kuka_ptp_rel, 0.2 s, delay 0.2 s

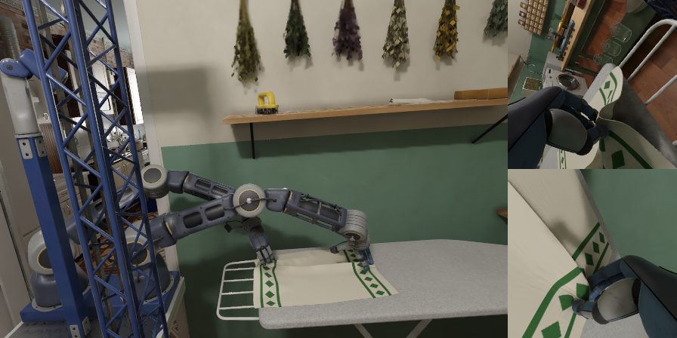R joints 83 67 -20 48 59 54 -112, 271 -857 899, -16 -29 -94, 97 -23 -9, 12, tips 13 25 105, 18 50 106, 4 48 106, -11 49 102. L joints -51 63 50 67 -3 47 -97, 255 -513 949, 0 -28 -96, 98 21 -6, 0, tips 14 -32 102, 17 -44 103, 3 -37 104, -11 -38 102. Torso joints 534. Camera -562 -507 1470, 97 1 -24, -1 -100 -7

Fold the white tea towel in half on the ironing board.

R: GRIP(0.0)
R: SET_thumb({thumb_x 0.4, thumb_y 3.2, thumb_z -0.6})
R: SET_index({index_x 0.1, index_y -4.2, index_z -0.7})
R: SET_middle({middle_x -0.1, middle_y -3.6, middle_z -0.2})
R: SET_ring({ring_x 0.0, ring_y -3.0, ring_z 0.1})
